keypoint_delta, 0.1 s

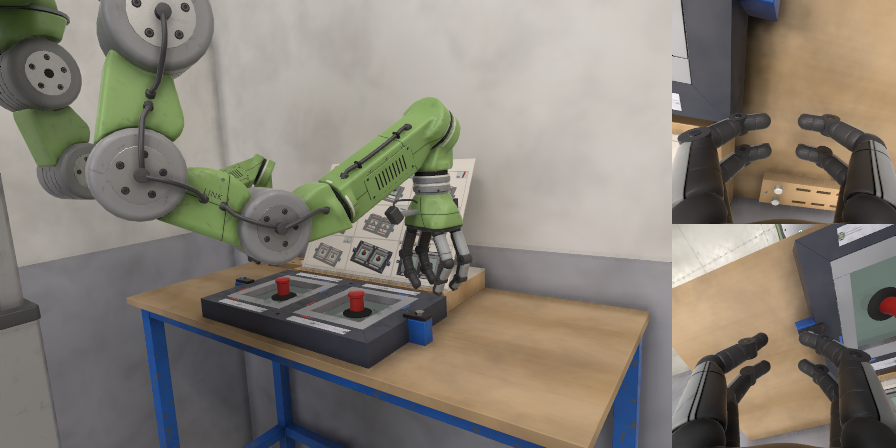R 150 228 755, 0 100 1, -53 -1 85, 34, tips 18 -25 147, 18 25 146, -18 25 147, -18 -25 146. L -203 296 1239, 1 100 1, -86 0 51, 26, tips 19 21 131, 18 -21 131, -18 -21 131, -18 21 131. Base. Camera 351, -1 16 99, 100 7 0

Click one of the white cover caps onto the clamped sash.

R503502506497500503501501495t500501500i500499500m500500500r500501500 L502505506496499500504499495t500500500i500500500m500500500r500500500 B539513500
